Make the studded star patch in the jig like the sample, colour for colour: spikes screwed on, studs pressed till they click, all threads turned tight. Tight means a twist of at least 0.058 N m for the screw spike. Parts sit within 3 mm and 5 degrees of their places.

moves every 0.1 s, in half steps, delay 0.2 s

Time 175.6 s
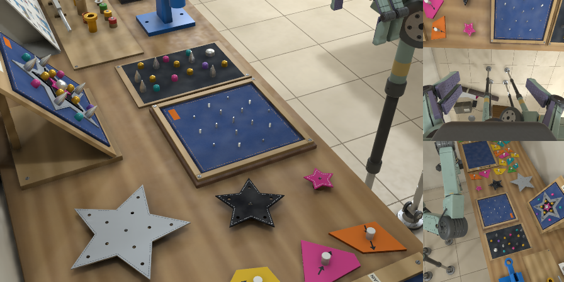C541 R561612453500600500456500590120e538588532

hold
B503503500
B511510500
B522520500
B532528500
B537533500
B538533500
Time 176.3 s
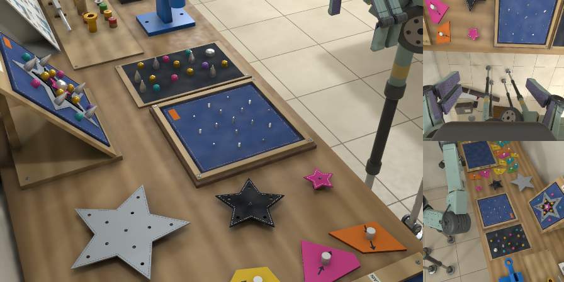C541 R558612445500600500456500590120e536588526

B534530500
B529525500
B519517500
B508507500
hold
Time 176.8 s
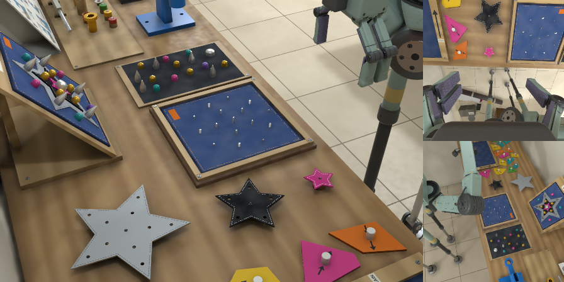C541 R549612424500600500456500590120e527588503

hold
hold
hold
hold
R492502496500500500497
R481506493500502500500
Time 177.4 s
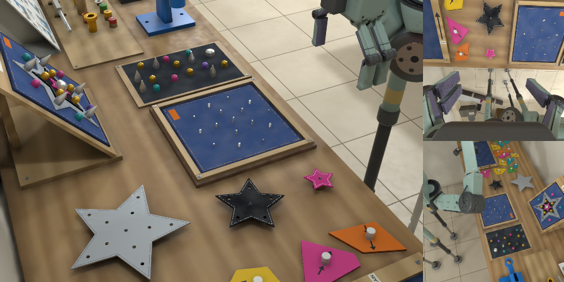C541 R548612422500600500456500590120e526588501

R464510486500504500500
R450514480500506500500
R434520474500508500500
R424526469498508501500e488514487
R412530464498510501500
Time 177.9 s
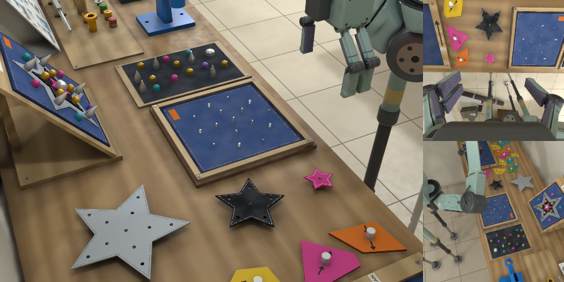C541 R542614419500600500458500591117e524590499

R402534461499512503500
R393538458501512502500
R388542457501512502500
R383546454499512503500
R383548454499512503500
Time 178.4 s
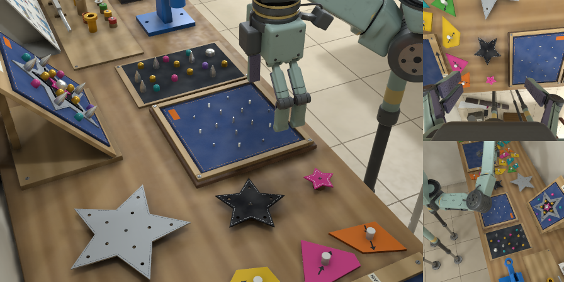C541 R519621410501600500466500594117e519595493

R383550454499514503500
R388554455499514503500
R392556456499512503500
R397558458499510503500
R407560462499510504500
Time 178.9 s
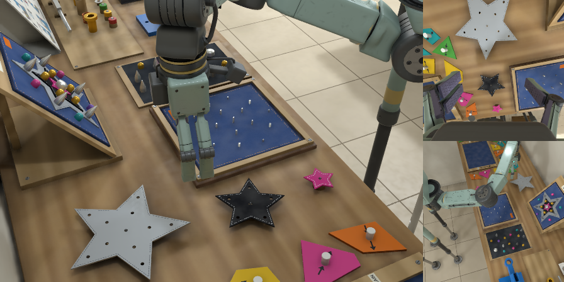C541 R485636397501600500479500598117e513603478

R414564466499510504500
R429562472499508503500
R440564476499506503500
R457564482499504503500
R475560487499502503500
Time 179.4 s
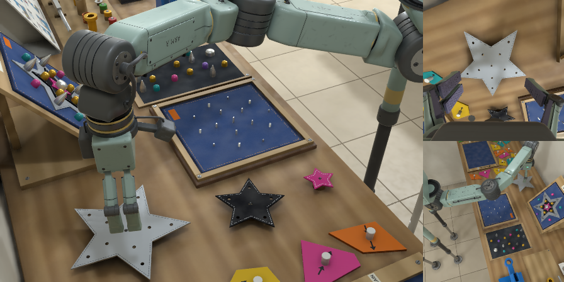C541 R462652388501600501488500599117e512612460

R487538493499502503500
R495512497
hold
R500500500
R500502500
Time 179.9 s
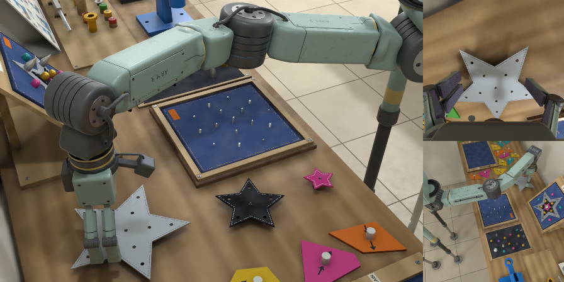C541 R455664385500600500491500600117e511618455

R500510500
R500518500
R501520502
R500514500
R500506500
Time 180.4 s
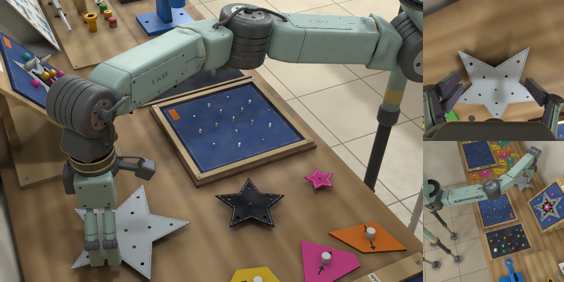C541 R455666385500600500491500600117e511619455

hold
R500500500500500500482
hold
hold
hold
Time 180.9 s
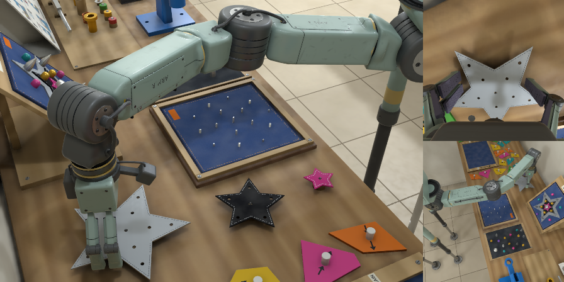C541 R455668386500600500491500600117e510620456

hold
hold
R500500500500500500492
hold
hold
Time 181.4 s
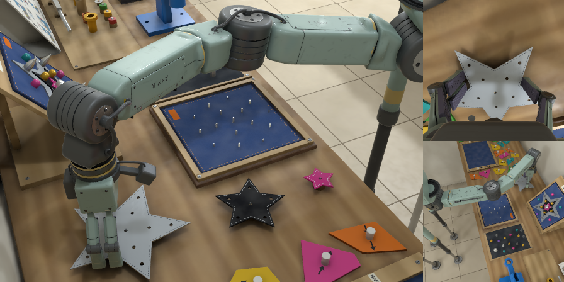C541 R455668386500600500490500600106e510620456

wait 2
R500484500
R503468501
R507466508
R512478517500502500500
R519486534500506500500
R529488547500508500500
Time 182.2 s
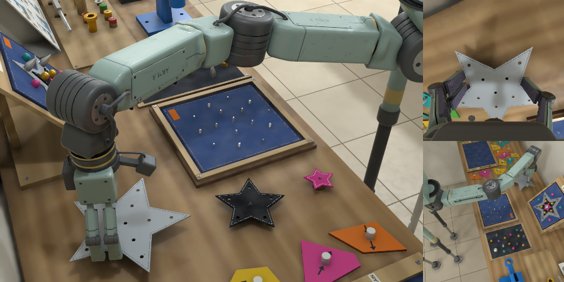C541 R456663386500600500490500600106e511617456

R538488562499508498500
R545490572499508498500
R551494585499512498500
R555494592499512498500
R560496599501514497500
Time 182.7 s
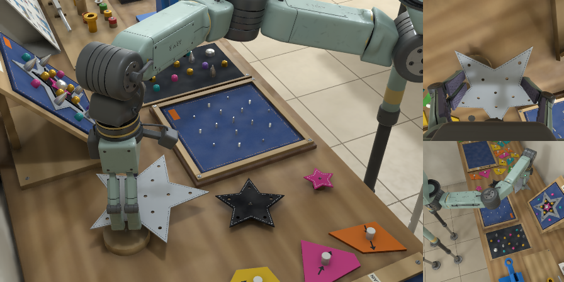C541 R464660400499600500497500600106e510615476

R562498598501514496500
R563500602501514497500
R563500602501514497500
R561502596501514497500
R558504593501512496500
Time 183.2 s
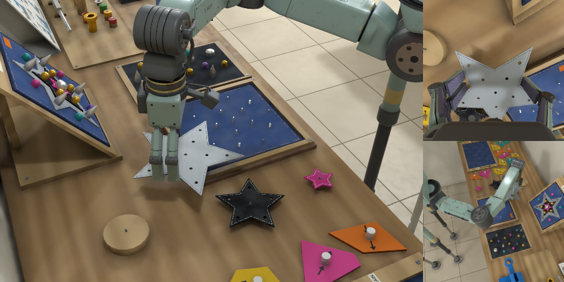C541 R478659422499600499508501600106e517614507

R554506586501512496500
R548508580501512497500
R541510567501510497500
R534510555501506497500
R523512539500504500500e533504534
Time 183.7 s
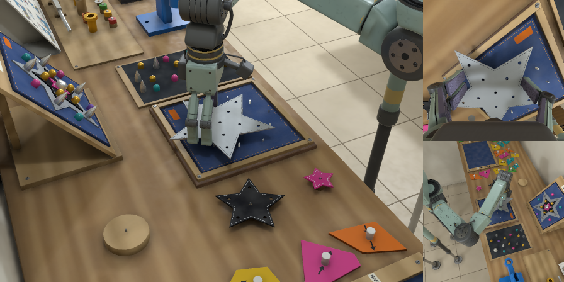C541 R494660447499600499520501598106e531616531

R514512525500504500500
R508508512
hold
hold
hold
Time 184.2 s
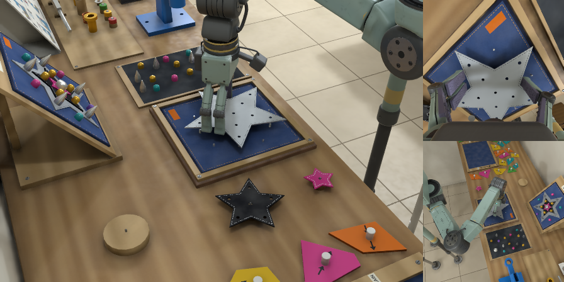C541 R501663459500600500525500597106e539617539

R498506501
R498512501500498500500
R498514501
R500514500
R500512500
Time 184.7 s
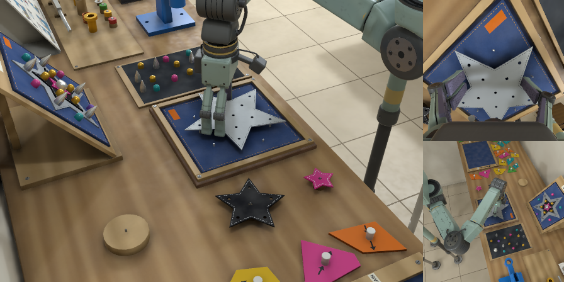C541 R501665459500600500524500597106e539618540

R500512500
R500510500
R500510500
hold
hold
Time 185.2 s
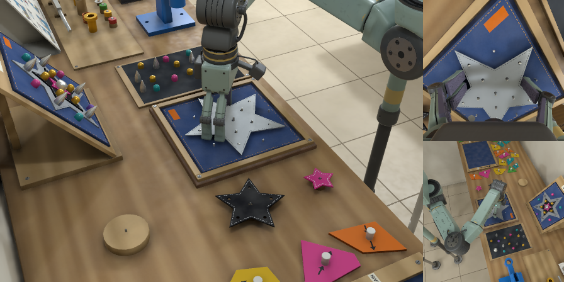C541 R501668459500600500524500597106e539620540

R500502500500500500510
R500502500500500500506
hold
hold
hold
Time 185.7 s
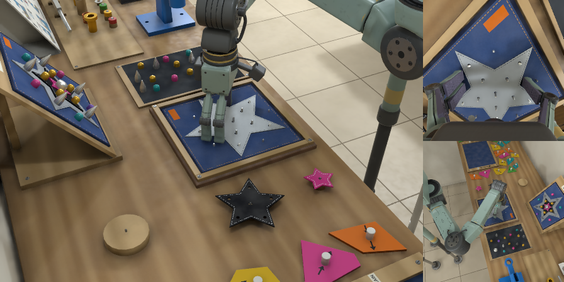C541 R501668459500600500524500597112e538620540

hold
R502490499
R502478499
R500468500
R499464498500500500468
R501468483500496500500
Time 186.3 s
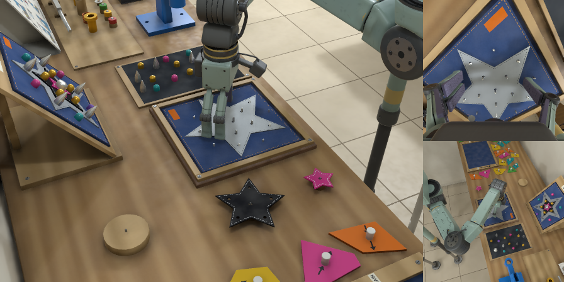C541 R501665459500600500524500597112e539619540

R503476463500492500500
R509482434500484500500
R513486408500478500500
R513490387500474500500
R517494371500470500500
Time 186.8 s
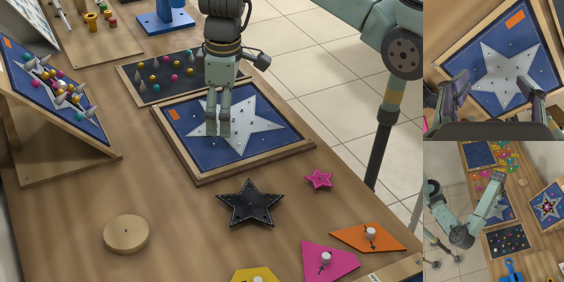C541 R502658448500600500516500599087e534614534

R518500367500470500500
R518504367498468501500
R517508380498472501500
R515512393498476501500
R508516424498482501500
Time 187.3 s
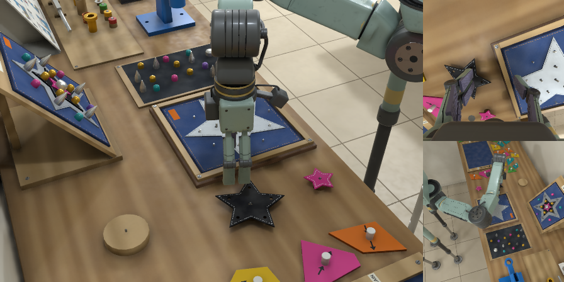C541 R506658414500600501488499599080e517611506

R506518450498488501500
R502514479498494501500
R500504494
R500500500
hold
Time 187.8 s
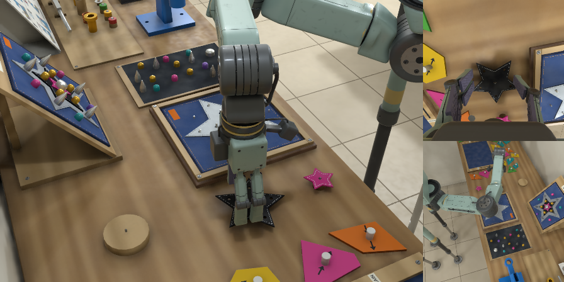C541 R508661399500600500477500597080e512612489

R500502500
R500512500
R500522500
R498522501
R498516501
hold
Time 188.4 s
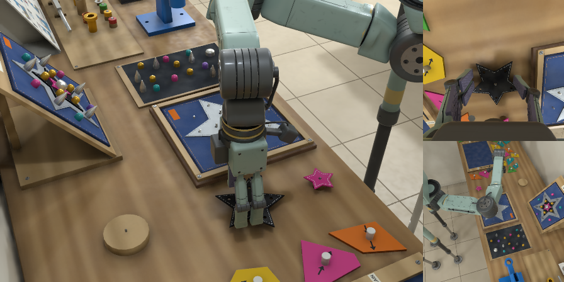C541 R508663399500600500476500597080e511613489

hold
R500500500500500500482
hold
hold
hold
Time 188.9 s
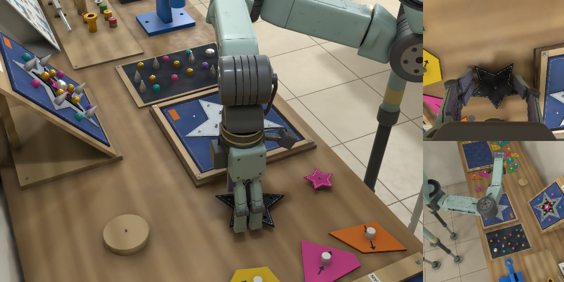C541 R508665399500600500476500597079e511614489

hold
hold
R500500500500500500492
hold
hold
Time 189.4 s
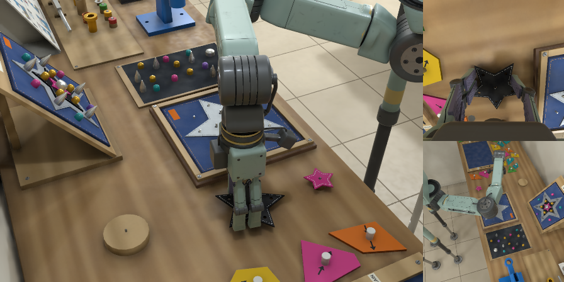C541 R508665399500600500476500597069e511614489

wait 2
R500484500
R501468502
R500466513500504500500
R496476528500508500500
R494480550500512500500
R493484571500518500500
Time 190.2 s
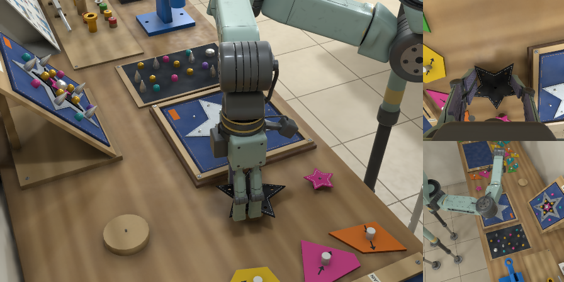C541 R508660401500600500478500598068e512612490

R490488591499522498500
R488492604501526497500
R488496610502526499500
R489500614502528499500e553500599
R489502612502528499500
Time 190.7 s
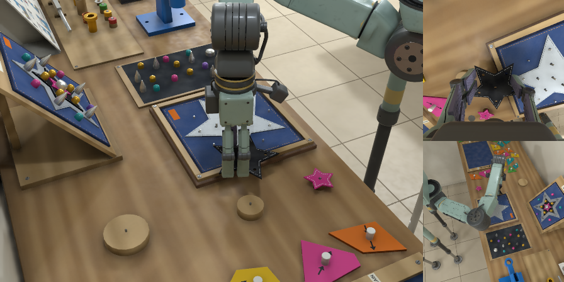C541 R506657420500600499494501600068e518611509

R489504608502526499500
R489510593502524499500
R492512582502520499500
R493514559500514500500
R497516537500510500500
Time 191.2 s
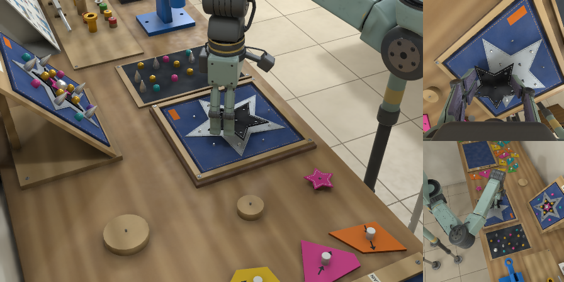C541 R503658451500600500521500598068e533613533

R497512518
hold
hold
hold
R500506500
R500514500
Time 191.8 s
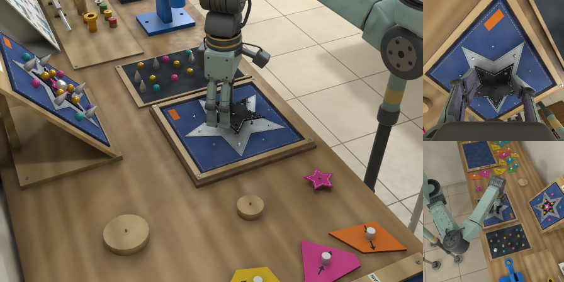C541 R502661458500600500527500596068e539616539

R500516500500498500500
R500514500
R500514500500500500500
R500512500
hold
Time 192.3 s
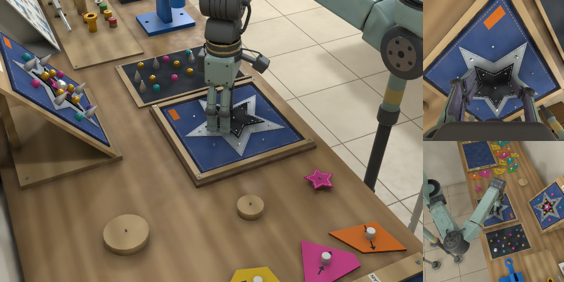C541 R502664458500600500526500597068e539617540

R500502500
hold
hold
R500502500500500500510
R500502500500500500506
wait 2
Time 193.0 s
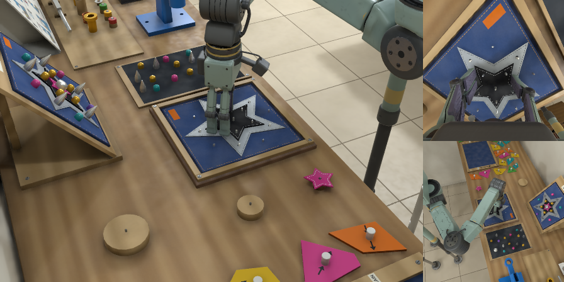C541 R502665458500600500526500596069e539618540

hold
hold
R500480500
R501462504500498500460
R498458520500494500460e521464508
R495468539500490500460e539458519
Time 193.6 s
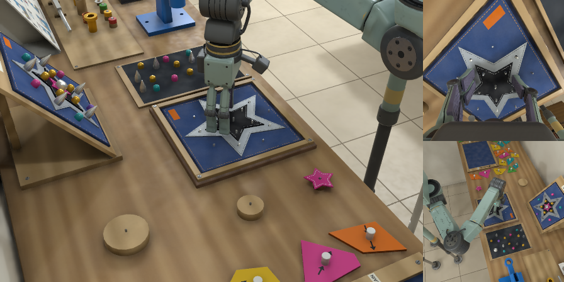C541 R502662458500600500526500597074e539618540

R490476570500480500460e550484535
R488484596500472500461e566494545
R485492614500468500500e577496547
R485496620500466500500e574506544
R486502617502464499500e572498536
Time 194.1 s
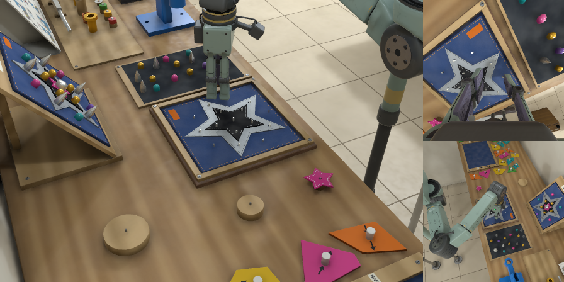C541 R500656476500600500509500600037e550612547

R487508607502468499500e561500527
R491514578502476499500e539512519
R493518552500484500500
R495512525501492502500
hold
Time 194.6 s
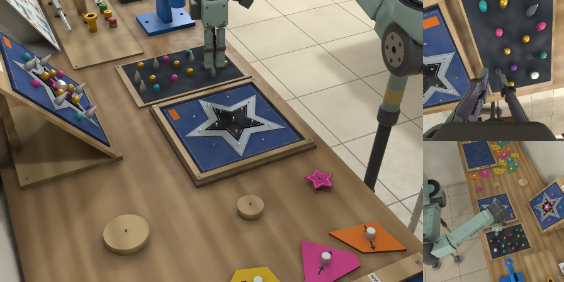C541 R497657502501600499482501598021e567613556

R500500500
R500500500502500499500
R500504500
R499514498
R499526498
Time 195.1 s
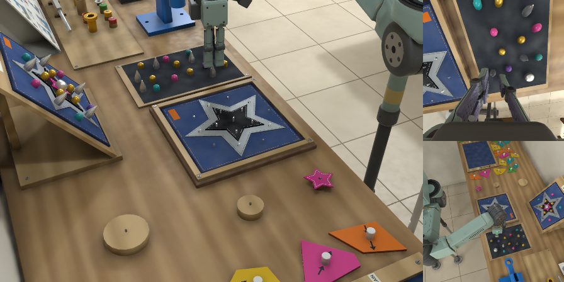C541 R497658505500600500480500598021e569615557

R500530500
R502526499
R502520499
R500514500
R500508500
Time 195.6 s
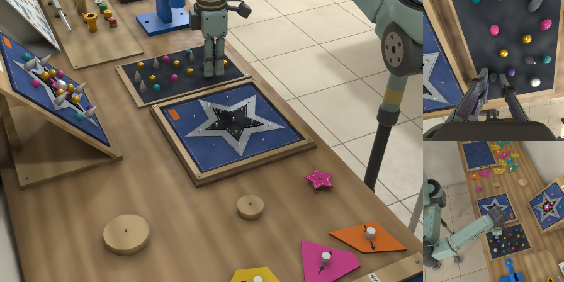C541 R497665504500600500480500598021e569618557

hold
hold
R500500500500500500487
hold
hold
hold
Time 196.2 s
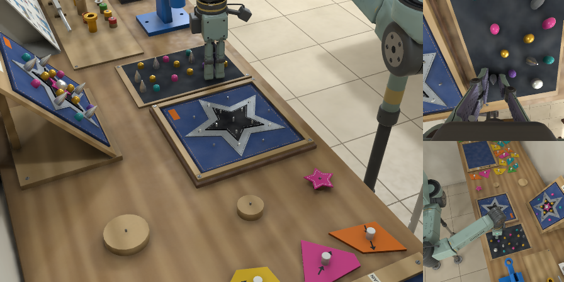C541 R497666504500600500480500598021e569619557

hold
hold
hold
hold
R500482500
R499466498500498500500
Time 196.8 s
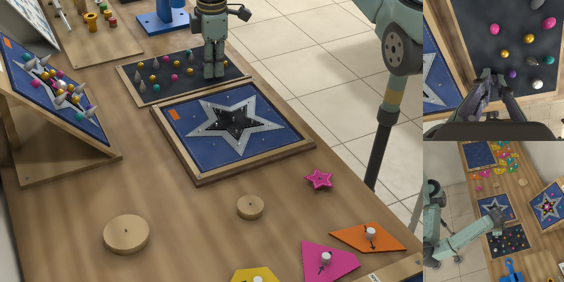C541 R497666504500600500480500598012e569619557

R502464487500494500500
R505472469500488500500
R510478445500476500500
R516482422500464500500
R521488404500458500500
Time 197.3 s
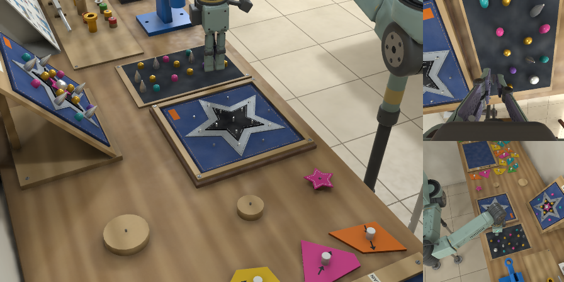C541 R497660502500600500477500597012e567615556

R522490389499452498500e437486465
R523494378499446498500e426486456
R524498375498444501500e421492447
R525502377498446501500
R523504386497450499500
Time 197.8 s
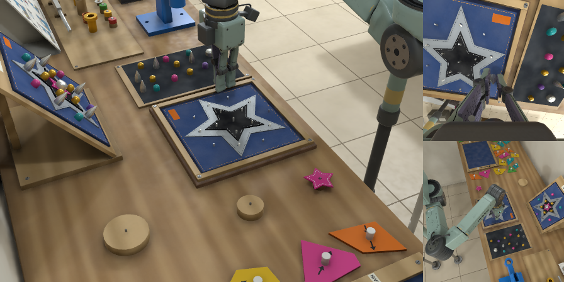C541 R502656475500600501439500579012e552612548

R521508397499454498500
R517512413500462500500
R514516435498472501500
R509516460498482501500
R503510482498492501500
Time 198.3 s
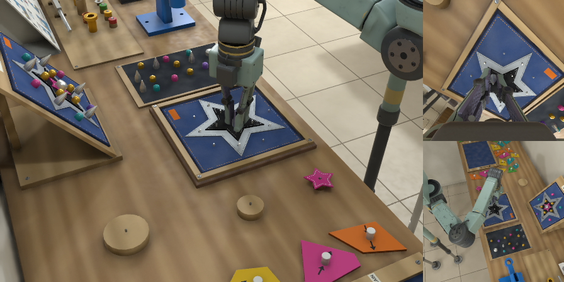C541 R508657447501600501412500547012e532611531

hold
R500500500
hold
R500502500
R500508500500498500500
R500514500
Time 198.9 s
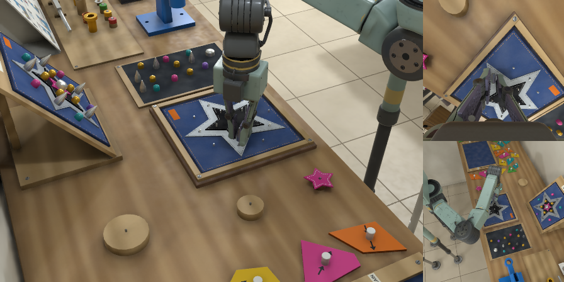C541 R509660440500600500407500537012e529613527

R500514500
R500508500
R500506500
R500506500500508500500e502494499
R500504500500550500500e509476501
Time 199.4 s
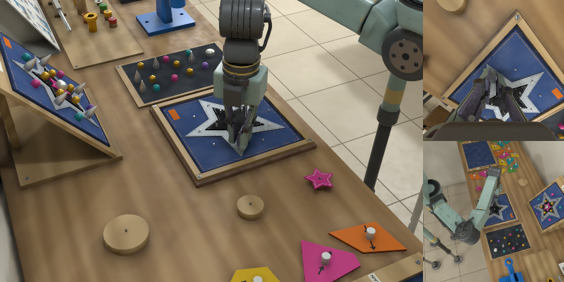C541 R509662440500600500407500536012e528614527

R500504500500594500500
R500502500500614500500
R500502500500620500500
R500502500500620500500e508480500
R500502500500620500500e503496501
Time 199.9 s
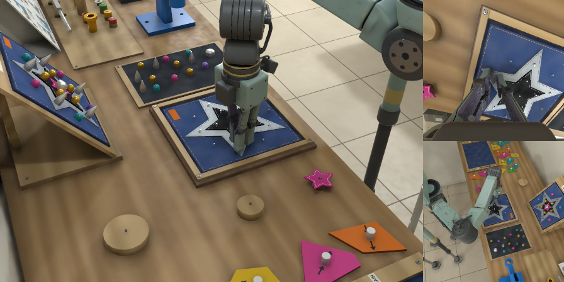C541 R510663440500600500441500581012e531608527

R500502500500620500500e498504501
R500502500500622500500e501500502
R500502500500622500500e501502502
R500502500500620500500e503496501
R500502500500620500500e501500502
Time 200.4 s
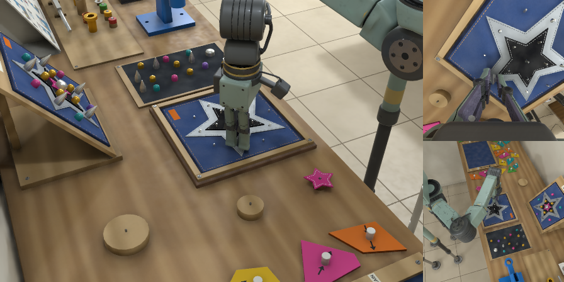C541 R510663440500600500537500593012e532605527

R500502500500620500500e496508501
R500502500500620500500e500500500
R500502500500622500500e501502502
R498502501500622500500e503498501
R498502501500620500500e496508501
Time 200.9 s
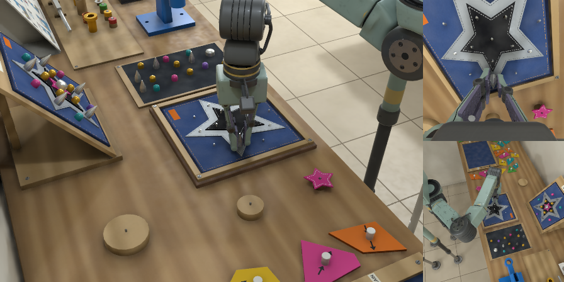C541 R510663440500600500600500498012e532605527

R498502501500620500500e500498500
R500502500500620500500e498504501
R500502500500618500500e502496499
R500502500500622500500e499502498
R500502500500620500500e499500498
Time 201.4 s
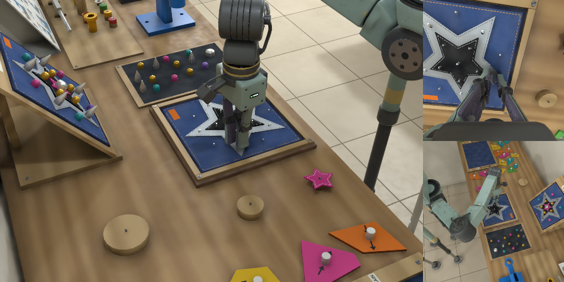C541 R510663440500600500542500409012e532605527

R500502500500622500500e496510499
R500502500500618500500e502496499
R500502500499618498500e500500500
R500502500499622498500e504490499
R500502500500612500500
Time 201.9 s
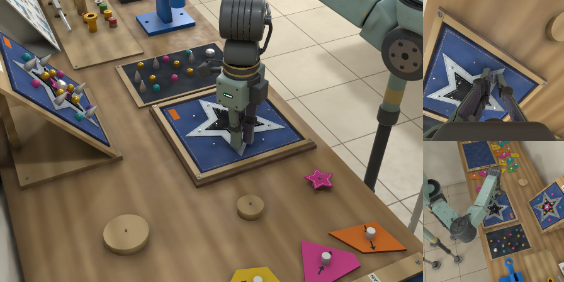C541 R509663440500600500446500416012e532605527

R500502500500574500500
hold
hold
hold
R500502500500500500510
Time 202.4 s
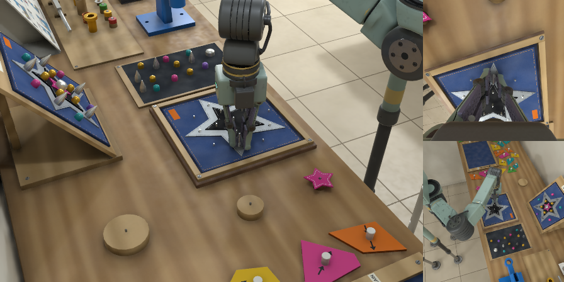C541 R509663440500600500401500488012e534600527

R500502500500500500506
hold
hold
R499498498500472500500
R499494498500424500500
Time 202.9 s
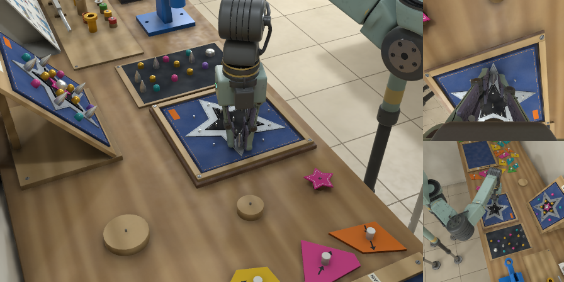C541 R509664440500600500401500489018e534600527

R499494498500392500500e480548502
R500498500500382500500
R500500500500380500500
R502500499500382500500
R502500499500378500500
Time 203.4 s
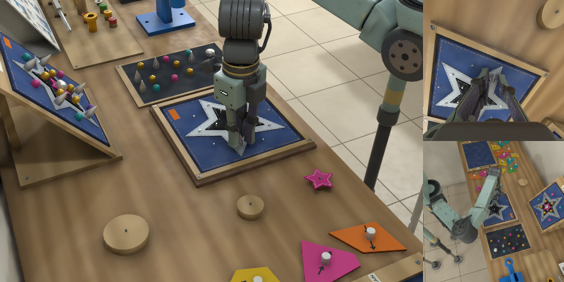C541 R509663440500600500439500421018e531609527

R500502500500378500500e493516498
R500500500501380502500
R501500502501380502500e500500500
R500500500500378500500e500500500
R500500500500378500500e500500500
